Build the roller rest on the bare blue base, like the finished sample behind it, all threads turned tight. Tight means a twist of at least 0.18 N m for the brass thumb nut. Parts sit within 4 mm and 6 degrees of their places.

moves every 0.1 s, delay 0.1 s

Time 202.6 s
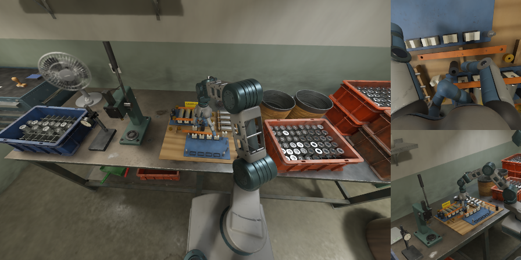C551 R509660395500600500445500583084t500374635i529500657m500476599r471500658e534563335 E504550

hold
R503508502
R506515503
R505517503
R502514501
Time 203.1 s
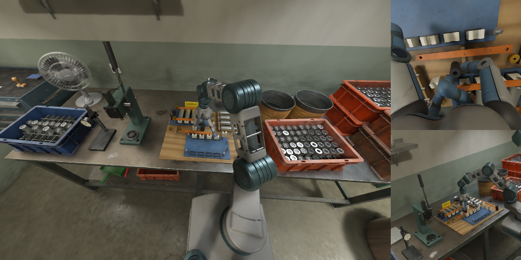C551 R511664396500600500445500583084t500374635i529500657m500476599r471500658e534564336 E504550

R500508500
hold
hold
hold
Ri492500501r508500501
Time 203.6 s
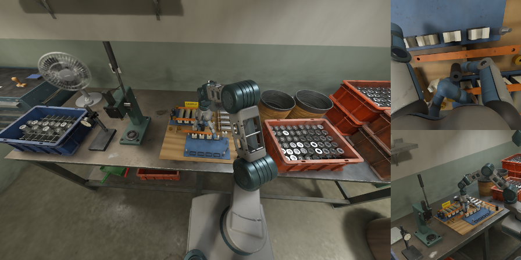C551 R511667396500600500445500583084t500374635i529500657m500476599r471500658e534565338 E504550

Rr509500501
Ri491500500r510500500
Ri489500498r512500497
Ri488500497r514500495
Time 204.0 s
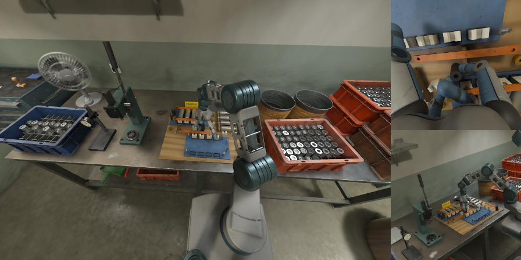C551 R511667396500600500445500583084t500374635i522500658m500476599r478500659e534565338 E504550

Ri488500497r514500495
Ri486500496
Ri486500495
hold
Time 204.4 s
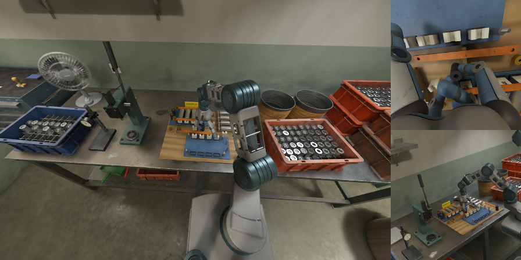C551 R511666396500600500445500583084t500374635i521500660m500476599r479500660e534565338 E504550

hold
R500488500e505498496
R502474499
R509462494
R517459487
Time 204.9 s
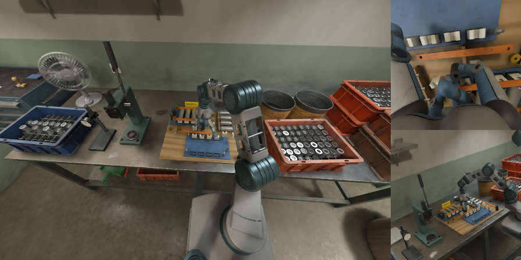C551 R511661396500600500445500583084t500374635i521500660m500476599r479500660e536564336 E504550

R530470478
R541485471
R546495468
R546499467
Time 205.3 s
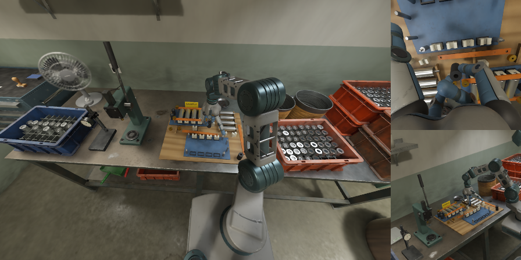C551 R525649386500600501445499583084t500374635i521500660m500476599r479500660e549554321 E504550

R546500466
R547500466
R547500466
R545503467
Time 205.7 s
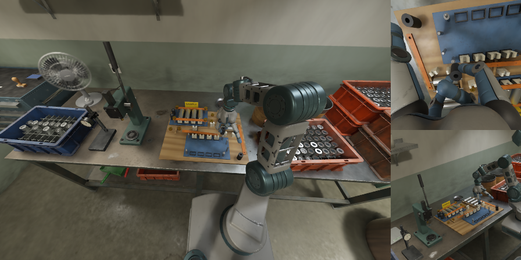C551 R545649371500600501445499583084t500374635i521500660m500476599r479500660e561550306 E504550

R540515471
R533527477
R520533486
R508531494
